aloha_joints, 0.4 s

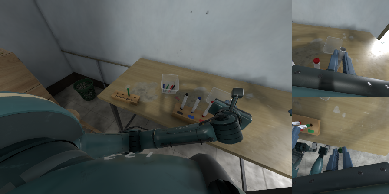R joints 110 52 -103 89 -77 93 -170, 497 -300 222, -1 0 -100, 44 -90 -1, 12. L joints 32 -11 -58 96 -28 -72 47, 513 -142 158, 91 -24 -34, -26 -97 -1, 13. Torso joints 287. Base. Camera 101 36 496, 62 31 -72, 45 -89 0
[0.565, -0.185, -1.010, 1.679, -0.491, -1.265, 0.821, 0.12, 1.926, 0.907, -1.802, 1.554, -1.348, 1.630, -2.964, 0.11, 0.287, 0.000, 0.000, 0.000]

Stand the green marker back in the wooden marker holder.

[0.558, -0.180, -1.013, 1.673, -0.494, -1.253, 0.826, 0.00, 1.926, 0.908, -1.802, 1.555, -1.348, 1.630, -2.964, 0.00, 0.287, 0.000, 0.000, 0.000]
